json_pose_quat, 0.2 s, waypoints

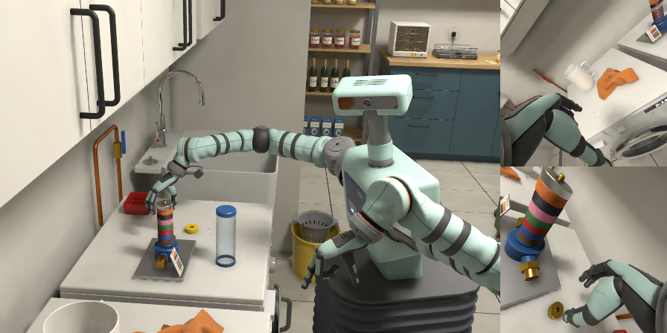R 642 -271 100, 0 0 -100, 96 30 0, 50, tips 13 8 105, 20 71 106, 5 70 105. L 337 448 268, 0 0 -100, -100 0 0, 61, tips 13 10 103, 13 -89 104, 5 -37 63. Base. Camera 642 1286 832, -16 -92 -36, -99 16 2
{"right": {"position": [0.642, -0.271, 0.100], "rotation": [0.001, -0.594, -0.805, 0.000], "gripper": 0.050, "thumb": [0.013, 0.008, 0.105], "index": [0.020, 0.071, 0.106], "middle": [0.005, 0.070, 0.105]}, "left": {"position": [0.337, 0.448, 0.268], "rotation": [0.001, -0.707, 0.708, 0.001], "gripper": 0.061, "thumb": [0.013, 0.010, 0.103], "index": [0.013, -0.089, 0.104], "middle": [0.005, -0.037, 0.063]}, "base": [0.000, 0.000, 0.000]}

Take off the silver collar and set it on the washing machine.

{"right": {"position": [0.641, -0.251, 0.146], "rotation": [0.001, -0.604, -0.797, 0.000], "gripper": 0.060, "thumb": [0.013, 0.003, 0.105], "index": [0.020, 0.075, 0.106], "middle": [0.005, 0.076, 0.105]}, "left": {"position": [0.337, 0.448, 0.267], "middle": [0.005, -0.037, 0.062]}}
